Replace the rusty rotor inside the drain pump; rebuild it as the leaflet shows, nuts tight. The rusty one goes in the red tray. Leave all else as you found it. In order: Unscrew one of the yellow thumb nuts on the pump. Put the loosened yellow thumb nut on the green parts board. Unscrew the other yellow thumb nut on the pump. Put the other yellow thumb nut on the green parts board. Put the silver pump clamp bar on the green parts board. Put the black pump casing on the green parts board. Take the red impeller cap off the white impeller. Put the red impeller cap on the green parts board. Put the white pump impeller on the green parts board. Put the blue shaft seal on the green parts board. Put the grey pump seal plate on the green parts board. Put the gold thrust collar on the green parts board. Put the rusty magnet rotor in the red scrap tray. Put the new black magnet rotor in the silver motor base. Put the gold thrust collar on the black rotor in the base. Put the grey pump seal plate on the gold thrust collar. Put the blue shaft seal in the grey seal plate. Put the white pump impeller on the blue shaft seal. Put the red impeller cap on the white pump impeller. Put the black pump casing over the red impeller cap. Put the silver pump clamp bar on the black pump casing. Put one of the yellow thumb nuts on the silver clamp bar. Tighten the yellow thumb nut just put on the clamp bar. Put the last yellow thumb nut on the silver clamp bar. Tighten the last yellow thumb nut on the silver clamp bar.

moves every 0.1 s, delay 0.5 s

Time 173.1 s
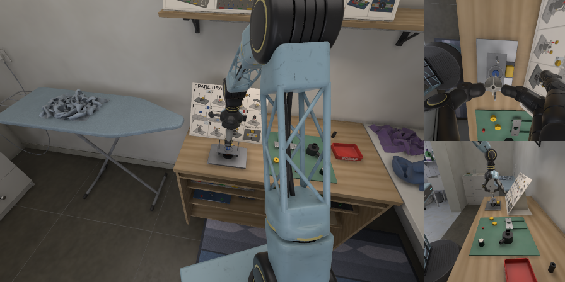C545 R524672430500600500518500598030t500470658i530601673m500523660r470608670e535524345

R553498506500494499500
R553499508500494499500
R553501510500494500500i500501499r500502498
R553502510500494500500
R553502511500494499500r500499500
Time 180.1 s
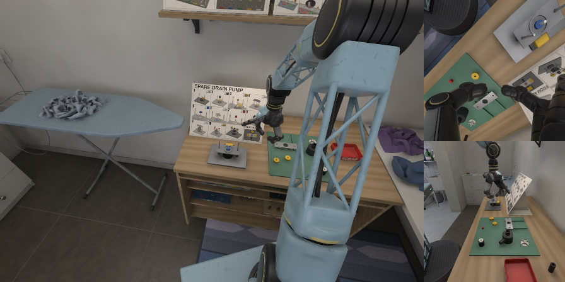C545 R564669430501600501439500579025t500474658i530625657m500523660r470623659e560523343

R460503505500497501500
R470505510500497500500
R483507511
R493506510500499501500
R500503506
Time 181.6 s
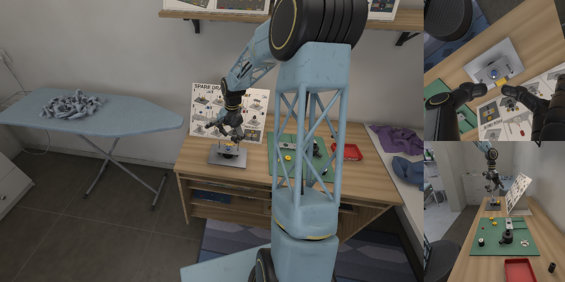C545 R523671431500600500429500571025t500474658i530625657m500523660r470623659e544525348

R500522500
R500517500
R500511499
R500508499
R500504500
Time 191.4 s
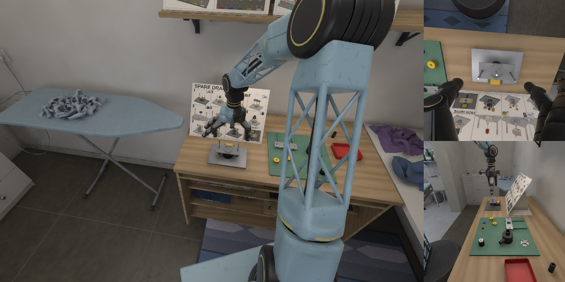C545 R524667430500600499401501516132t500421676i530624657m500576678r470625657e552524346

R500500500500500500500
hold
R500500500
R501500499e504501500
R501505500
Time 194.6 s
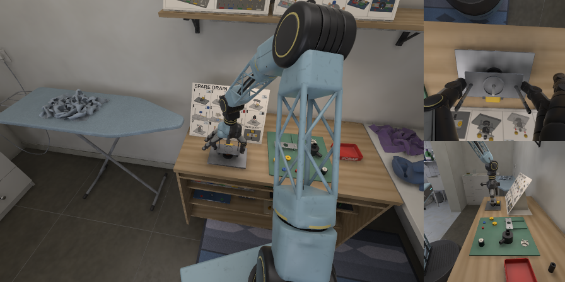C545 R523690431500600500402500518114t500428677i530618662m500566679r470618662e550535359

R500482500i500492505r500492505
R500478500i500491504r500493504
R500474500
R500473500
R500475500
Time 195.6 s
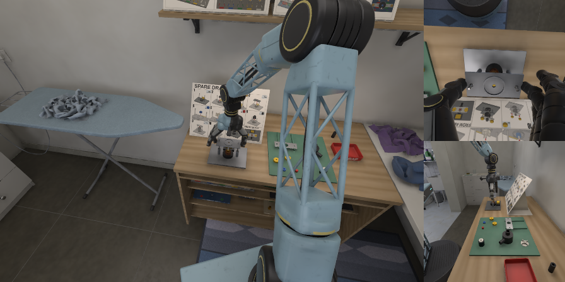C545 R523677431500600500402500518114t500429676i530595676m500567679r470597676e551528352

hold
R500497498500502500500
R500493496500505500500
R502489492500510500500
R505486490500514500500
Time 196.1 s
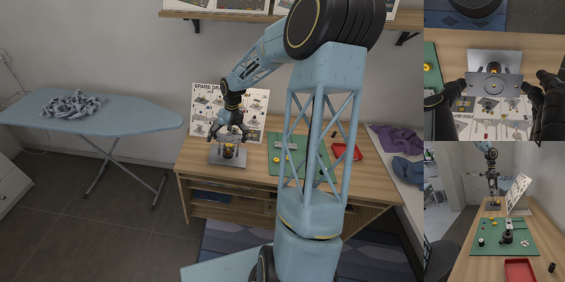C545 R523671431500600500402500518114t500429676i530595676m500567679r470597676e552526348

R509485490500517500500
R513487491500518500500
R518490494499519500500
R520493497499519500500
R521495499500518500500
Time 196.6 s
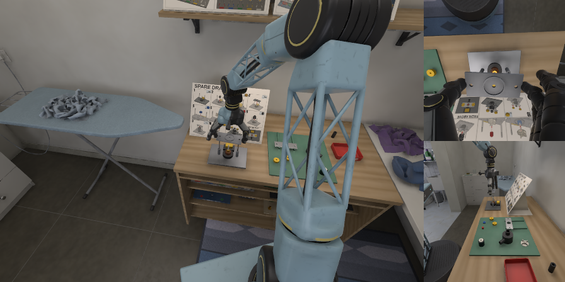C545 R524667428500600500404500529114t500429676i530595676m500567679r470597676e551524345

R522498500500518500500
R523499501500518500500
R523500502500518499500
R523501503500519499500
R522502503500519500500
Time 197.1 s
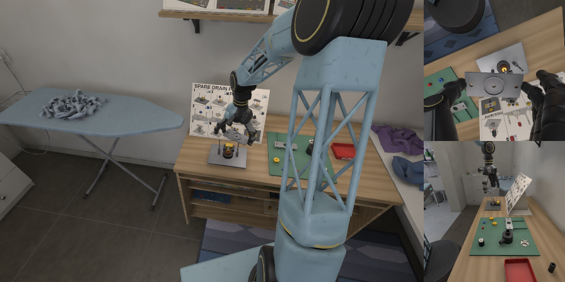C545 R532662425500600500420500560114t500429676i530595676m500567679r470597676e550519338

R523503504500518500500
R523503504500518500500
R522503504500518500500
R523504504500519499500
R523504505500519499500
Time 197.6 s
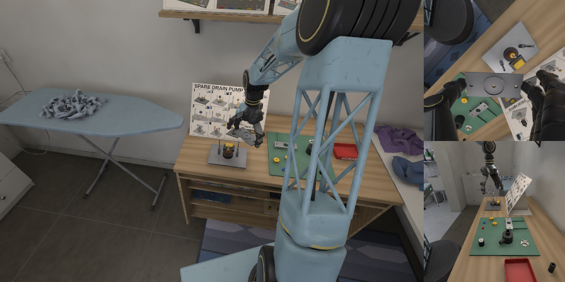C545 R544662426500600500445500583114t500429676i530595676m500567679r470597676e551519337

R522504505500518500500
R522504505500518500500
R522505505500518500500
R522505506500519500500
R522506506501519499500
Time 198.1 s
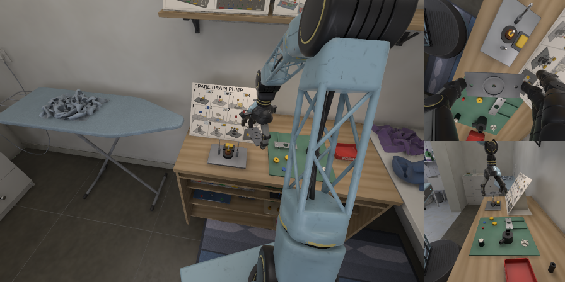C545 R555664428500600500473500596114t500429676i530595676m500567679r470597676e553520340

R521506506501518499500
R520506507500518500500
R521506507500518500500
R521506507500519500500
R520507508500519500500
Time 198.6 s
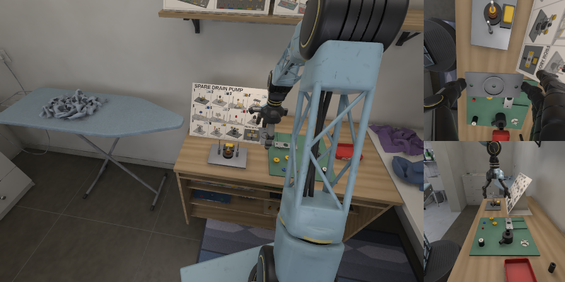C545 R568666431500600500512500599114t500429676i530595676m500567679r470597676e555523343

R520508509501518499500
R520508509501518499500
R518508509500518500500
R518509510500519500500
R518510511501519499500
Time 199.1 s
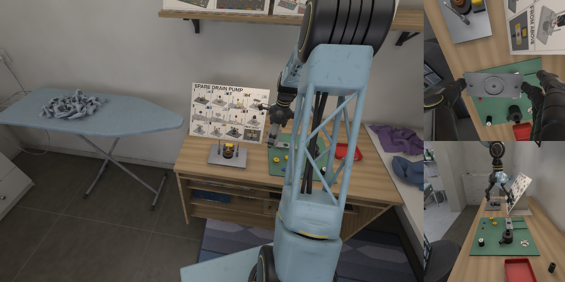C545 R579670435500600500545500589114t500429676i530595676m500567679r470597676e556527349

R518509510501518499500
R517510511500518500500
R517512512500518500500
R516513513500518500500
R515512514501518499500
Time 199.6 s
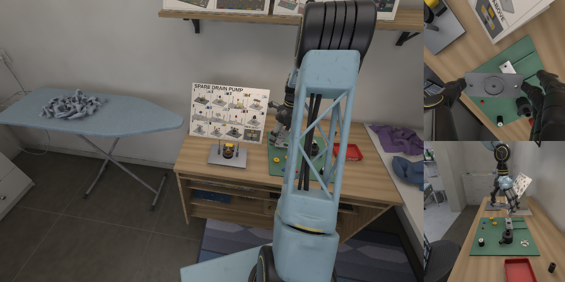C545 R589675440500600500573500568114t500429676i530595676m500567679r470597676e557532355

R514513515501519499500
R513515516501519500500
R513516518501518500500e506521517
R513517518500518500500
R510517519500519500500
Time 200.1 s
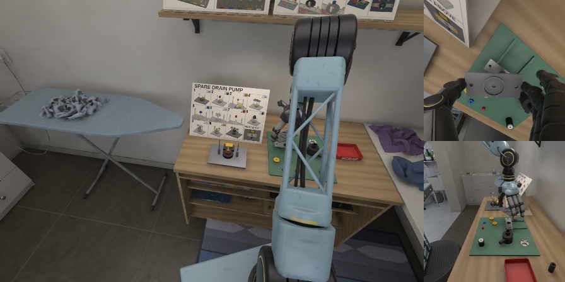C545 R599681447500600500592500540114t500429676i530595676m500567679r470597676e559540364

R507518520501518499500
R506519520501516499500
R504517513501510500500
R502514507500505500500
R501510502
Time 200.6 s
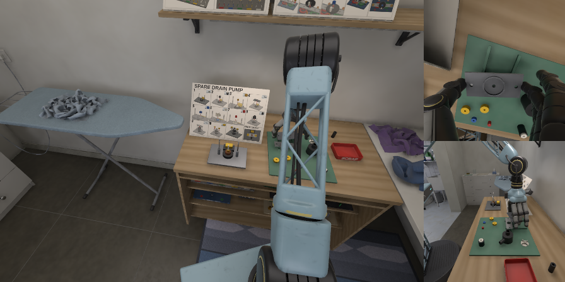C545 R606689456500600500600500505114t500429676i530595676m500567679r470597676e560551373

R500508500
R500505499
R500501500501500500500
hold
hold
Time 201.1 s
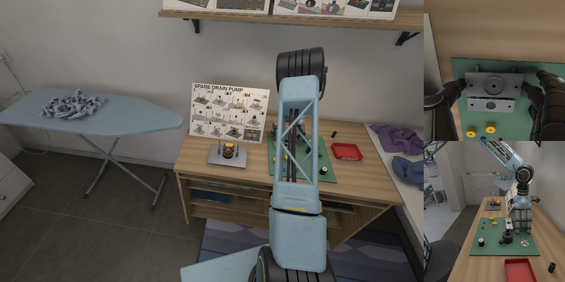C545 R608698463500600500599500485114t500429676i530595676m500567679r470597676e560563381

Rt500513501m500482500
Rt500504501m500494501
Rt500499500m500500501
Rm500500501
Rt500499500m500501500
Rm500501500
R500500499t500497501i500502499m500503500r500502499
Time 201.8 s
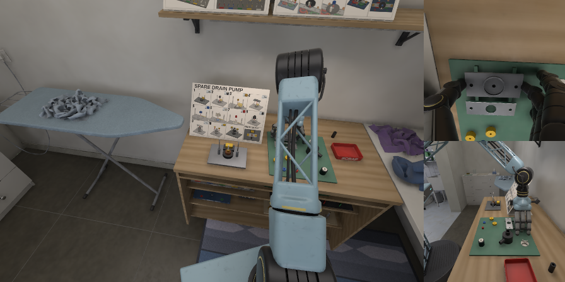C545 R608699463500600500599500485114t500429676i530595676m500567678r470597676e560564381

R500496499m500504500
R500492500
R500488500t500498500i500512494m500505500r500511493
R500488500t500497499i500516491m500505499r500516490
R500492500i500520488r500516490
Ri500517488r500515490
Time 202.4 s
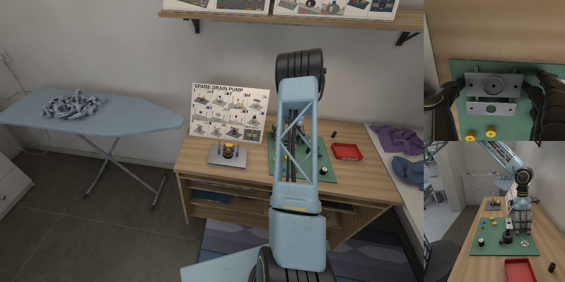C545 R608699463500600500599500485120t500426676i530595676m500569679r470597676e560564381

Ri500512491r500511491
Rr500508493
R500499500t500499500i500504497m500498500
R500494499t500502500m500495500
R499488497500499500500t500506500m500492500
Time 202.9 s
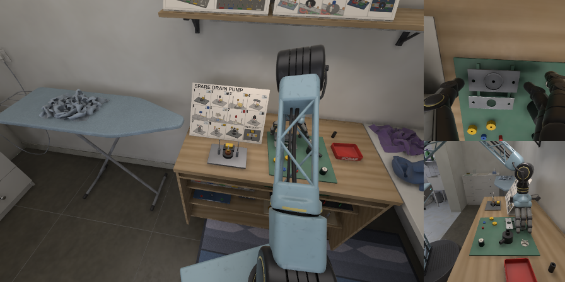C545 R608695463500600501599500485130t500422676i530611667m500576678r470612667e560561380

R497484489500493500500t500510500m500490500
R494484481499487500500t500511500m500489500
R491483476500484500500m500489500
R487484475500483500500t500507500m500489500
R485485477499482500500t500506500m500488500
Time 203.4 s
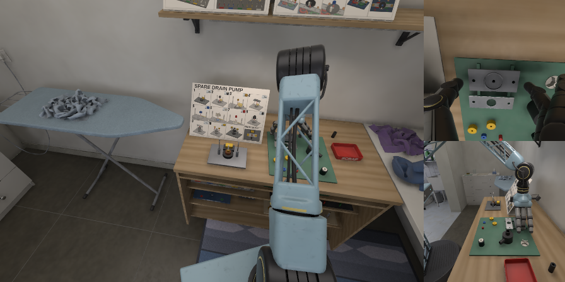C545 R608694463500600500599500485131t500421676i530625657m500575678r470624658e559561379

R484487479499481500500t500507500m500488500
R482488481499481501500t500509500m500488495
R481488481499482501500t500509500m500489490
R480489483499482500500t500510500m500489486
R480491485500482500500t500509500m500490487
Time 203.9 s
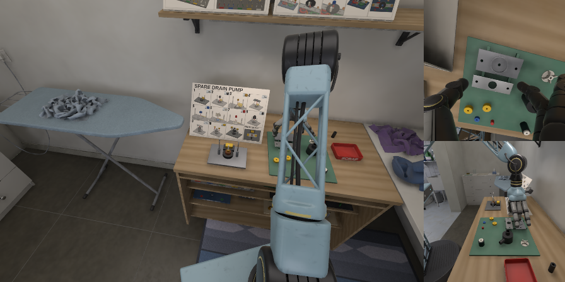C545 R604685454500600501600500507102t500433676i530625657m500558678r470624657e558548371

R478492487500482501500t500509498m500490492
R478492487499482500500t500510492m500490496
R477492488499482500500t500511488m500494499
R477493489499482500500t500511484m500494499
R478494490500482501500t500510488m500495500
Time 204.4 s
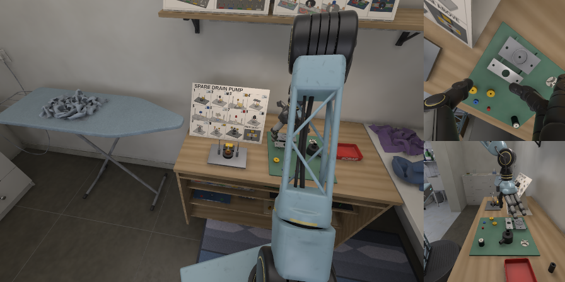C545 R594679443500600500591499541072t500444676i530625657m500539668r470624657e556537361

R476495491500481501500t500509493m500495500
R476495491499481500500t500507498
R476495491499482500500t500506500
R475495492500482500500t500505501
R475495493500482500500t500506500
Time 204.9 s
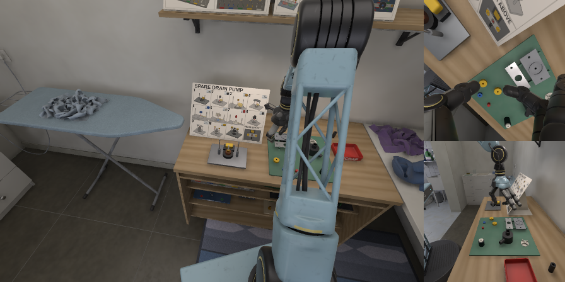C545 R583675436500600500572499569042t500461665i530625657m500526660r470624657e554530354

R474496493499482501500t500502499i500499501m500496498r500499501
R475496494499482501500t500501500i500500499m500500501r500501500
R475496494500482500500m500501500
R474497494500482500500t500503499i500499501m500496498r500498502
R473497495500482500500t500502500i500503497m500501500r500499500
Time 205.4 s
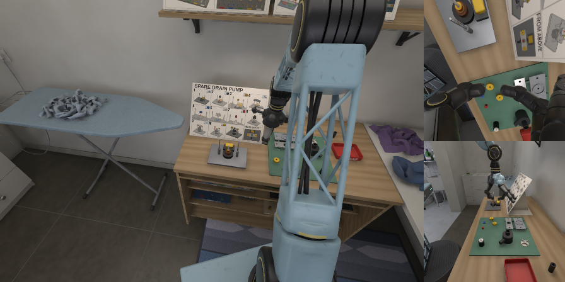C545 R571673432500600500547500588028t500471658i530625657m500522660r470624657e552525348

R474497495500482500500i500504497r500501499
R474497494500481501500i500504496r500503497
R473498495499481501500i500503497
R474498496499482500500
R473498497500482500500
